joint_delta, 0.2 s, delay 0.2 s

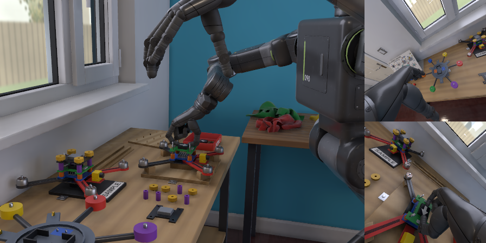R joints 71 48 -92 128 31 -92 101, 409 -179 833, -2 0 -100, 94 -33 -2, 15, tips 17 26 107, 18 66 108, 6 44 63, -10 43 56, -22 42 51. L joints 96 75 -59 108 81 -90 30, 449 386 1136, 0 0 -100, -100 0 0, 96, tips 15 12 123, 21 -106 124, 4 -106 125, -13 -107 122, -28 -104 102. Torso joints 277. Camera 509 978 1194, -8 -97 -23, -100 8 2

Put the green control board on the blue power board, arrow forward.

R488497494491484509502485t500508496i502489495m500500500r500499501l501499501
